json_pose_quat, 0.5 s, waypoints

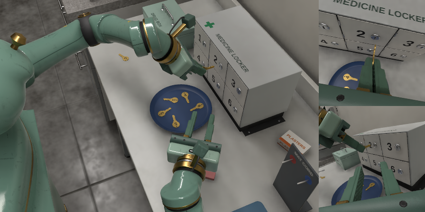R 541 10 147, 61 79 0, 79 -61 0, 30. L 602 152 155, 66 -2 -75, -3 -100 0, 2. Camera 299 -413 800, 19 60 -78, 93 -37 -5
{"right": {"position": [0.541, 0.010, 0.147], "rotation": [0.312, -0.632, -0.314, -0.636], "gripper": 0.030}, "left": {"position": [0.602, 0.152, 0.155], "rotation": [0.003, 0.935, -0.013, 0.355], "gripper": 0.002}}

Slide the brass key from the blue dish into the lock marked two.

{"left": {"position": [0.615, 0.151, 0.147], "rotation": [0.001, 0.936, -0.004, 0.353], "gripper": 0.000}}
